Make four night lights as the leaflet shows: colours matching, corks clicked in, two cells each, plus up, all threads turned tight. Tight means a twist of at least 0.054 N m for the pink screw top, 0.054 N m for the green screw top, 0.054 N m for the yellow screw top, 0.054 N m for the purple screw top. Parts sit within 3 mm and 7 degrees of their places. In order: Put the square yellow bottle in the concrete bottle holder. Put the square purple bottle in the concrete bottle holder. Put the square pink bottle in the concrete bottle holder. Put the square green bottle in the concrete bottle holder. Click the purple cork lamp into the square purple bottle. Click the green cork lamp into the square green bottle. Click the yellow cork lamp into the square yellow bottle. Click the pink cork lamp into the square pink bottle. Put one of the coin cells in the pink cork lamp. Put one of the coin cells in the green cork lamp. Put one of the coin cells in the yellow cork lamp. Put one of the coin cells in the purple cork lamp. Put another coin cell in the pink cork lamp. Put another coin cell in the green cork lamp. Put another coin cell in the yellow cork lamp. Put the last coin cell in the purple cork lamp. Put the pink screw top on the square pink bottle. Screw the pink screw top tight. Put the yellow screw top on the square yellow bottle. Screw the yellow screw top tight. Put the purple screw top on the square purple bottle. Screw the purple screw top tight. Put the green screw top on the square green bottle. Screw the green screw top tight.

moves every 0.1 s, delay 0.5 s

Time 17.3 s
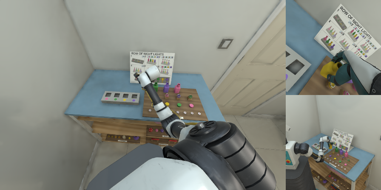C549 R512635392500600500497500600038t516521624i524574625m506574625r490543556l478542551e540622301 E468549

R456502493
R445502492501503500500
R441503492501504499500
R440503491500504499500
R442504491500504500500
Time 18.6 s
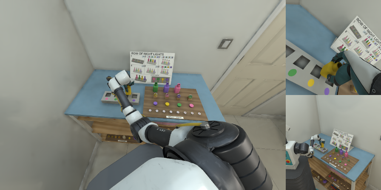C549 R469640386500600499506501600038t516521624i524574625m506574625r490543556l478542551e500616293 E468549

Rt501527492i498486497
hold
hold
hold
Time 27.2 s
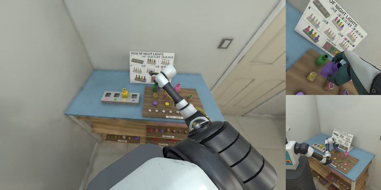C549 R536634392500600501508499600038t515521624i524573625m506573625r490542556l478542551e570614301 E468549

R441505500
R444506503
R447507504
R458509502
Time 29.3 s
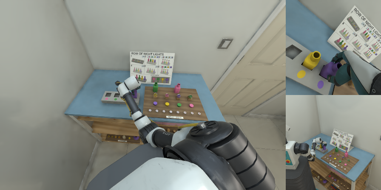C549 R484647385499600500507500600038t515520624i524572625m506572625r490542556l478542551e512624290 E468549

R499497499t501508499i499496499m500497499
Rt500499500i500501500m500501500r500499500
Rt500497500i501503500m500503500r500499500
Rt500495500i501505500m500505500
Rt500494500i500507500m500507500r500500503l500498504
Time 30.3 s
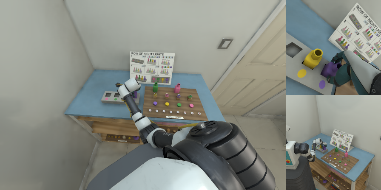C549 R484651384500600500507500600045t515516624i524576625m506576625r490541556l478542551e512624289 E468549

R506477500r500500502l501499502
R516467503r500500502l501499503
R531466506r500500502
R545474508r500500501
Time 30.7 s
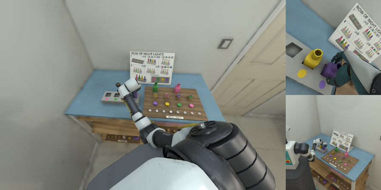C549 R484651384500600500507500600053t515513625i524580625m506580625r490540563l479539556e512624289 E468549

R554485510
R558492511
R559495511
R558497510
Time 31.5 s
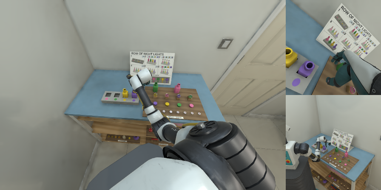C549 R506636389500600500507500600054t515512625i524581625m506581625r490540566l479539560e531624298 E468549

R559497511
R558497511
R558497511
R558498512
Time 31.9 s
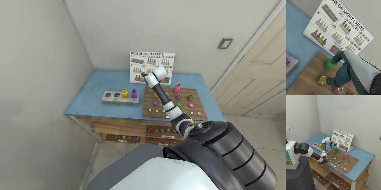C549 R528636394500600500507500600054t515512625i524581625m506581625r490540566l479539560e557619302 E468549

R556499511
R553501511
R543504508
R526508505
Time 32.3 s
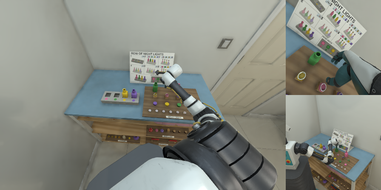C549 R551636399500600500507500600054t515512625i524581625m506581625r490540566l479539560e582605302 E468549

R511508501
hold
hold
hold
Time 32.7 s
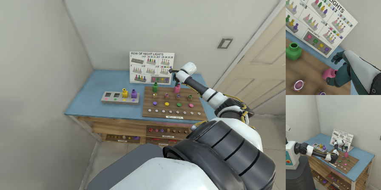C549 R571636403499600500507500600054t515512625i524581625m506581625r490540566l479539560e597588302 E468549

hold
R499499499
hold
hold
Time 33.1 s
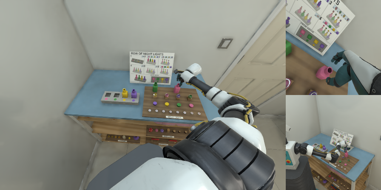C549 R580639405499600500507500600054t515512625i524581625m506581625r490540566l479539560e599586301 E468549

hold
hold
hold
hold
R499498499
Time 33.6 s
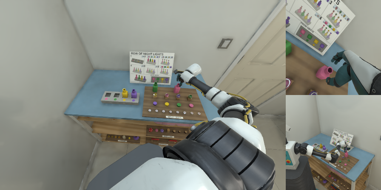C549 R580640405499600500507500600054t515512625i524581625m506581625r490540566l479539560e598586301 E468549

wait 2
R499505499
R499513499
R499524499
R498528500
R498527499
R499519499t500506500i500494500m500494500
R500511499t500512500i500488500m500488500
R500504499t500512500i500488500m500488500
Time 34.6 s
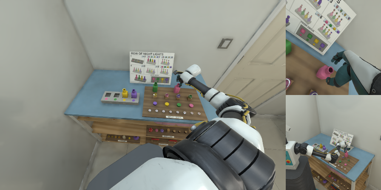C549 R580642405500600500507500600054t515512625i524581625m506581625r490540566l479539560e597589301 E468549

R499500499t500502500i499499500m500499500
Rt501513497i499498499m500498498r500500498l500501498
Rt502524494i499492498m500493497r500500497l501500497
Rt503527492i499488497m500489496l501500497
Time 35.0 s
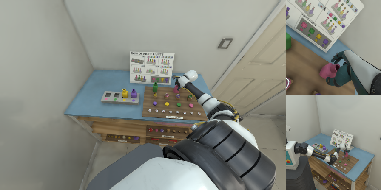C549 R580652405499600500507500600052t515513625i524580626m506580625r490540566l479539560e591598300 E468549

Rt502524493i499487497m500488496r500500497l501500497
Rt502527492i498483496m499484495r500500497
Rl500500498
R499495499r500500497l500500498
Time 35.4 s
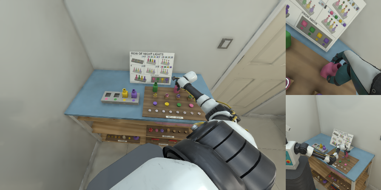C549 R580654405500600500507500600040t515518625i524574626m506574625r490540566l479539559e590599301 E468549

R499489499
R493478497500501500500i499485497m500486496r500501497l500501498
R483467494
R469463491500501500500
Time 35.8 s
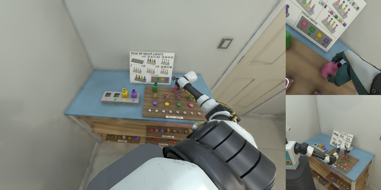C549 R580654405500600500507500600038t515521624i524573625m506573625r490540561l479539555e590599300 E468549

R457469487500501500500r500501498l500501499
R447478485500502500500
R443484485500502500500
R443486485499502500500t503528492r499501499l500501499
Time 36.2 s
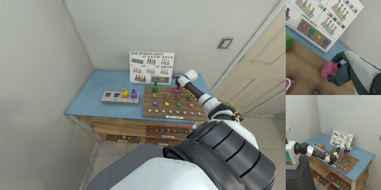C550 R579649405499600500508500600038t515520624i524573625m506573625r490541558l479540553e592597300 E468549

R443487485499502500500
R445487485
R447488486500501500500
R456489488
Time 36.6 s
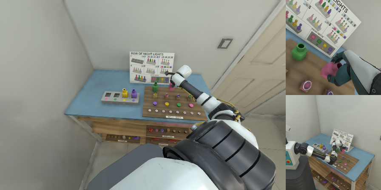C549 R562639400500600501510499600037t515520624i524573626m506573625r490542556l478541552e592596300 E468549

R469492491
R483495495
R493497497
hold
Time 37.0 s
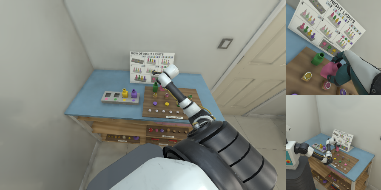C549 R541634394499600500512500599037t515520624i524573626m506573625r490542556l478542551e575611301 E468549

hold
hold
B500500502
B500500512
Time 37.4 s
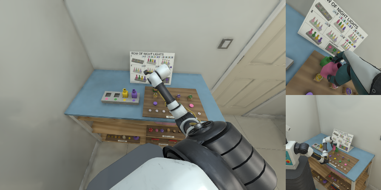C549 R530632392500600500513500599037t515520624i524573626m506573625r490542556l478542551e560619302 E468549

R499498499 B500500528
B500500544
B500500551
B500500546
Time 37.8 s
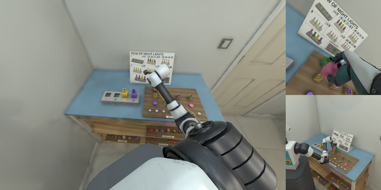C549 R530632392499600500513500599037t515520624i524573626m506573625r490542556l478542551e559619302 E468549

B500500528
hold
R501497498500501500500
hold
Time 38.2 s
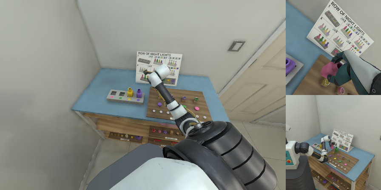C549 R530632392499600500513500599037t515520624i524573626m506573625r490542556l478542551e560619301 E468549

hold
hold
hold
R493494501
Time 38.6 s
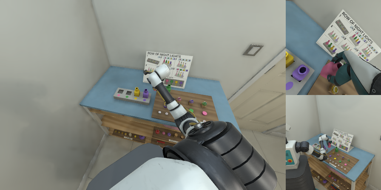C550 R530632392500600500513500599037t515520624i524573626m506573625r490542556l478542551e559619302 E468549

R485491503500501499500
R469491509
R454494514501502500500
R443497517
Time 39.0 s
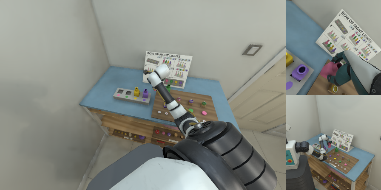C549 R530632392499600500514500599037t515520624i524573626m506573625r490542556l478542551e558619302 E468549

R440499517500502500500
R440499515
R438499513
R438500508501502500500
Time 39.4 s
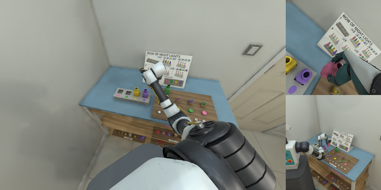C549 R522630394500600500515500599037t515520624i524573626m506573625r490542556l478542551e549619304 E468549

R438500504
R438501499501503500500
R437501495
R438504490501502500500
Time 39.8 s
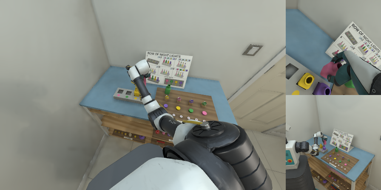C550 R500630401500600499517501599037t515520624i524573626m506573625r490542556l478542551e523616308 E468549

R442508488501502500500
R452516488500502500500
R465522491500502500500
R481524495
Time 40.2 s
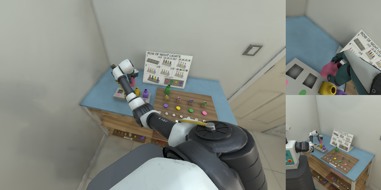C549 R476631403500600500520500598037t515520624i524573626m506573625r490542556l478542551e504607308 E468549

R492520497
R498510499
R500503498
hold
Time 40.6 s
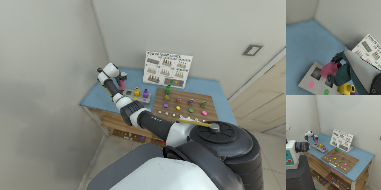C549 R455636399501600500522500598037t515520624i524573626m506573625r490542556l478542551e491599306 E468549

hold
hold
hold
R500501499500500501500
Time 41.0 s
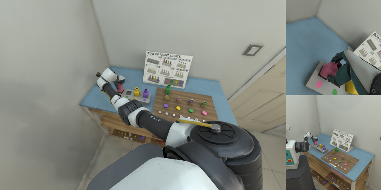C549 R451644398501600500523500597037t515520624i524573626m506573625r490542556l478542551e489597306 E468549

R501505499
R501511498
R500513498
R500512498
R500509499
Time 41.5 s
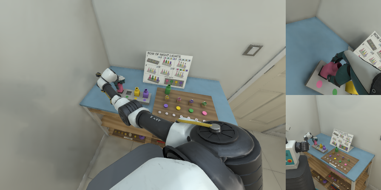C549 R451644398500600500523500597037t515520624i524573626m506573625r490542556l478542551e489597306 E468549

R500505498
hold
hold
hold
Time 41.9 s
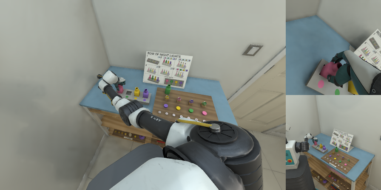C549 R451649398500600500523501597037t515520624i524573626m506573625r490542556l478542551e489598306 E468549

hold
hold
R500499498
hold
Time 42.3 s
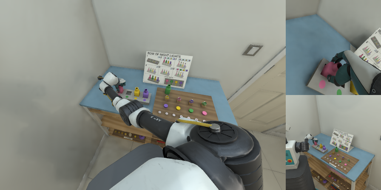C549 R452651398499600500523500597037t515520624i524573626m506573625r490542556l478542551e490598306 E468549

hold
R501498498t502515497i499492498m500493498
Rt499500500i500499500m500499500
R500497498t500498500i500502500m500502500
Rt500496500i500504500m500504500
Rt500494500i500508500m500508500r500499502l500499501
Rt500494500r500498506l501497503
R500498499t500497500i499503500m500503500r500500505l500499504
Rr500499503l501499503
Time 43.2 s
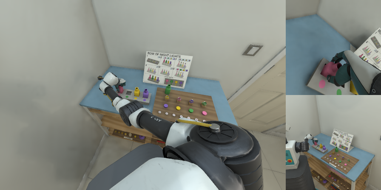C549 R452651398499600500523500597040t515518624i524573626m507573625r490542556l478542551e490598306 E468549

Rt500501500r500500502l501500505
Rr500500502
Rr500500502l500500504
R500497499r500500502
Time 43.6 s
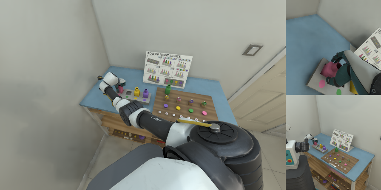C549 R452651398500600500523500597053t515512624i524581626m507581625r490541560l478540553e490598306 E468549

Rr500500502
Rr500500502
hold
hold
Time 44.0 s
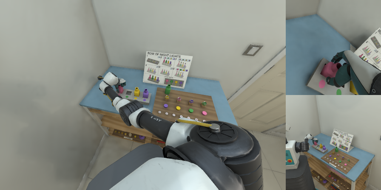C549 R452651398500600500523500597053t515513624i523581626m507581625r490541563l479540558e490598306 E468549

R500491498t500499500i500501500m500501500
R501482498
R506468498
R515460498
R531460500
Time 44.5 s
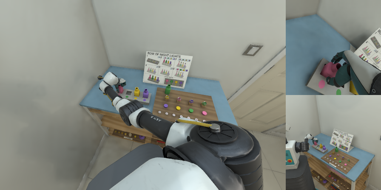C549 R452650398500600500523500597053t515513624i523581626m507581625r490541565l478540560e490598306 E468549

R545468500
R555483500
R559492500
R559498501
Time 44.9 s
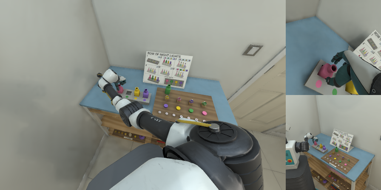C549 R453643398499600500523500597054t515512624i523581626m507581625r490541566l478540560e490599305 E468549

R559499501
R558500500
R559500500
R560500500
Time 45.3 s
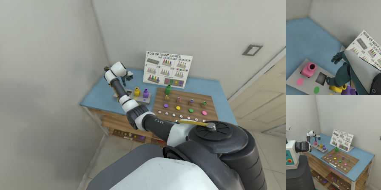C549 R468633399499600500523500597054t515512624i523581626m507582625r490541566l478540560e497606305 E468549

R559500501
R559501501
R560500501
R560500500
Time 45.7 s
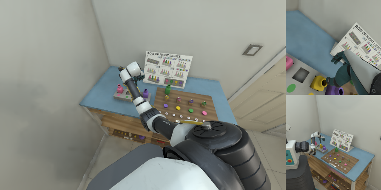C549 R494633399499600500523500597054t515512624i523581626m507582625r490541566l478540560e513614306 E468549

R560500500
R560501500
R559501500
R557502501
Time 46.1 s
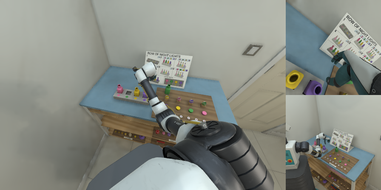C549 R517634400499600500523500597054t515512624i523581626m507582625r490541566l478540560e533618307 E468549

R550504500
R534508500
R518510499
R505507500
